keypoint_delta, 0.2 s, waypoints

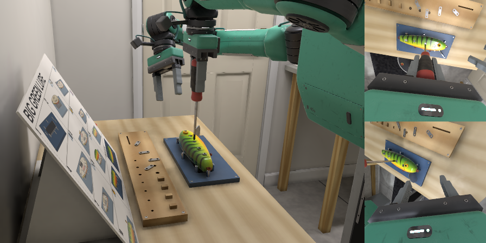R -31 275 992, 13 87 -48, -68 43 59, 70. L 43 206 827, 0 100 0, -28 0 96, 29. Base. Camera 387, 1 34 94, 100 -3 0

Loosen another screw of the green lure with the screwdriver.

R500500500 L500500500524500490478500509 B500500500
